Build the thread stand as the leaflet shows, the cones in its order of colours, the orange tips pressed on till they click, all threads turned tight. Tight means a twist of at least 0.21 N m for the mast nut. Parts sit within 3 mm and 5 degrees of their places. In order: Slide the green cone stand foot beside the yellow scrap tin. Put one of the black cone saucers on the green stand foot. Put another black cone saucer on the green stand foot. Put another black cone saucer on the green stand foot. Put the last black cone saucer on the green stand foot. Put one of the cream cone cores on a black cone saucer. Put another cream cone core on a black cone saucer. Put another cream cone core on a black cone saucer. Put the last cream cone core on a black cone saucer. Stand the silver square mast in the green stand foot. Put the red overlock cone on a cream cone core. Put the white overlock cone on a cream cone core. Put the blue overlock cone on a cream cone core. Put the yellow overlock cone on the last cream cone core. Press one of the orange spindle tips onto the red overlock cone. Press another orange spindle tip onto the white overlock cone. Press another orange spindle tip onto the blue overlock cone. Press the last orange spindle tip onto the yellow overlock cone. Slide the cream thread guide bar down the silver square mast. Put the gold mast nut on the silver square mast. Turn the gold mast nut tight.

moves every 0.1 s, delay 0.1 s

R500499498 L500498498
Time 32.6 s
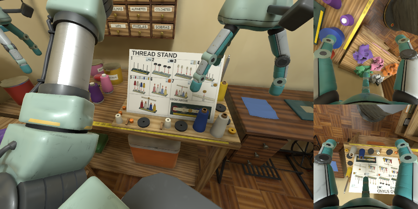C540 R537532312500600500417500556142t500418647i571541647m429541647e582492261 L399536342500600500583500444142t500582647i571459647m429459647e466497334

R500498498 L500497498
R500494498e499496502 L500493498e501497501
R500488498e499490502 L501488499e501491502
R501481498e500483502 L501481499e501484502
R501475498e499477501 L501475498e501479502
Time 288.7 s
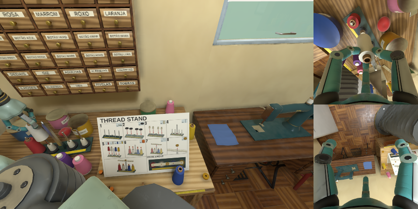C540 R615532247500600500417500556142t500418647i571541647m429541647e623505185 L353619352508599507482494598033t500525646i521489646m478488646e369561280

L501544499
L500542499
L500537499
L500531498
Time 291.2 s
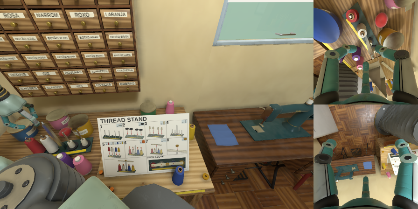C540 R615533247500600500417500556142t500418647i571541647m429541647e623505185 L359609351507599508482493598051t500534646i529483646m471483646e369559278

L565473491499504502500e499494497
L569482490499503502500e500500501
L571489490499503502500e501504506
L572491490499503502500e503505515
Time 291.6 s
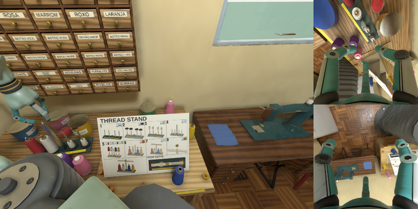C540 R615533247500600500417500556142t500418647i571541647m429541647e623505185 L379599349505600507486493599051t500534646i529483646m471483646e368555276

L572492490499503501500
L572492491499503501500
L572492490500503501500
L572492490500503501500e511502540
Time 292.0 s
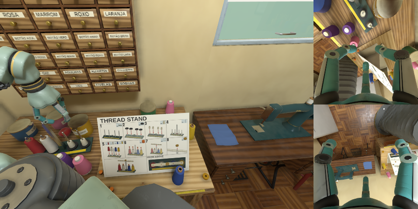C540 R615532247500600500417500556142t500418647i571541647m429541647e623505185 L403597346502600506489494599051t500534646i529483646m471483646e369556281

L572492489499503501500e513501546
L571492488499503502500e519499554
L571492486499503502500e523496558
L571492484499503502500
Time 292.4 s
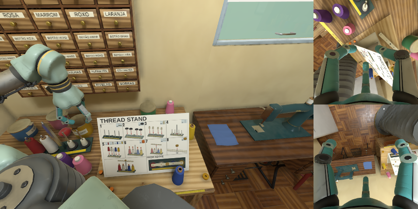C540 R615532247500600500417500556142t500418647i571541647m429541647e623505185 L426595343500600506493494600051t500534646i529483646m471483646e373556296

L570491483499503502500
L570491482499503501500
L569492480500503501500
L569492478499503501500
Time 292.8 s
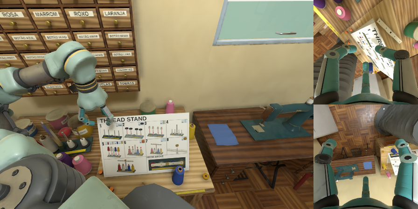C540 R615532247500600500417500556142t500418647i571541647m429541647e623505185 L449592338498600505496495600051t500534646i529483646m471483646e383553316

L568492476499503502500e567481563
L568492475499503502500e576482560
L568492475500503502500
L568492475499503502500
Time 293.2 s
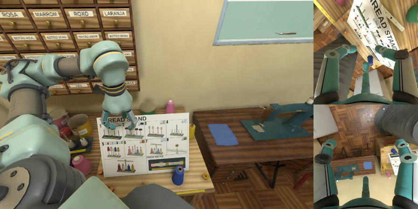C540 R614532247500600500417500556142t500418647i571541647m429541647e622505184 L472590331495600505500495600051t500534646i529483646m471483646e404547337

L568493474499503501500
L568493474499503501500
L568493474499503501500
L567494474499503502500
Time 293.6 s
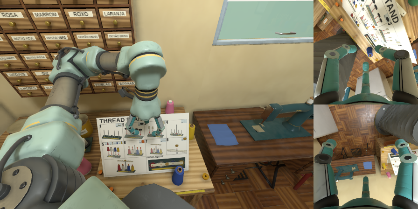C540 R614532247500600500417500556142t500418647i571541647m429541647e622505184 L494588323493600504504496600051t500534646i529483646m471483646e433544351

L566501475499504502500
L563512476499504502500
L555529479
L543545484
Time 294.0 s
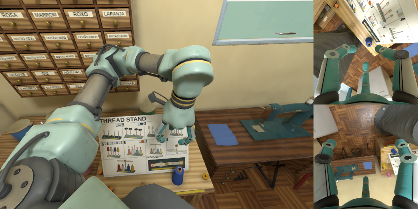C540 R614532247500600500417500556142t500418647i571541647m429541647e622505184 L515589316490599504508497600051t500534646i529483646m471483646e463543355

L527558489
L514565494
L505569497
L500570499
